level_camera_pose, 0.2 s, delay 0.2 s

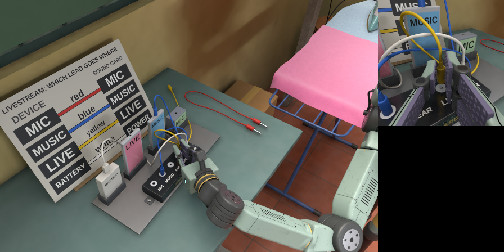R -16 727 635, -44 17 88, 90 2 44, 10. Base. Camera 810, 1 71 71, 100 -1 0
R496682409456517588590502544010 B500500500

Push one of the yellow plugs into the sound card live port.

R496686409456517588590502544000
